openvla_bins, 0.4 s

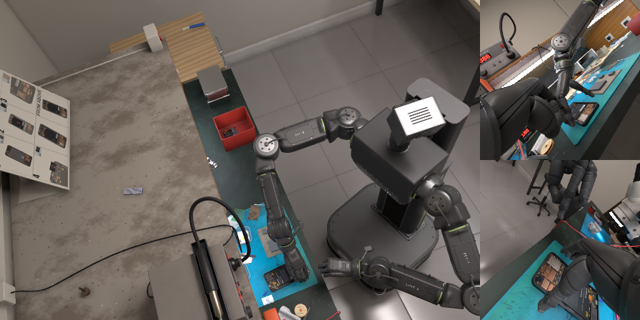R 218 389 1649, 16 50 85, 42 75 -52, 81, tips 13 -12 103, 18 91 104, 3 92 104, -10 92 101, -24 89 84. L 290 377 1575, -48 36 80, 87 35 36, 0, tips 18 -37 68, 15 -38 104, 5 -37 63, -8 -34 56, -19 -32 50. Base. Camera 1657, -16 -50 -85

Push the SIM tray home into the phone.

133 94 106 109 146 147 255 128 128 128 128 128 128 128 128 128 128 128 128 128 128 128 128 128 128 128 128 128 0 128 128 128 128 128 128 128 128 128 128 128 128 128 128 128 128 128 128
